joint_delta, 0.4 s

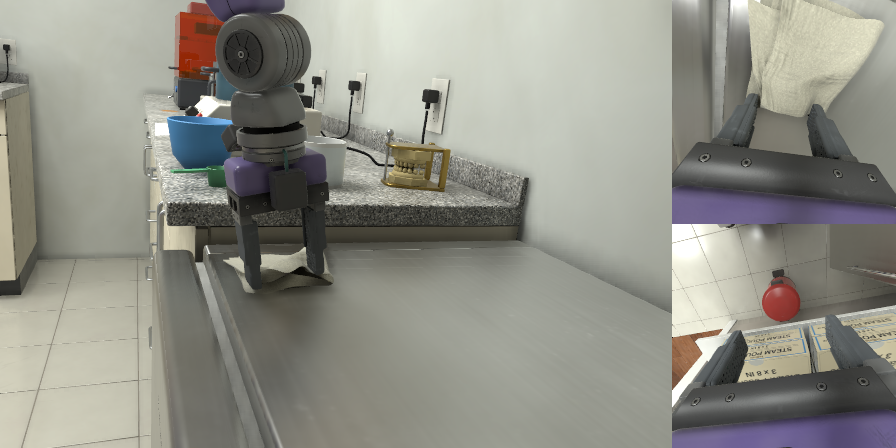R joints -36 39 -2 79 -16 74 40, 451 53 1071, 0 0 -100, 0 100 0, 94. L joints 52 9 -17 127 -28 19 -39, 142 531 877, -2 17 -99, -9 98 17, 61. Torso joints 204. Camera 673 379 1082, -90 35 -26, 34 94 10

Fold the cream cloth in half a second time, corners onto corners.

L567445509452674629353500
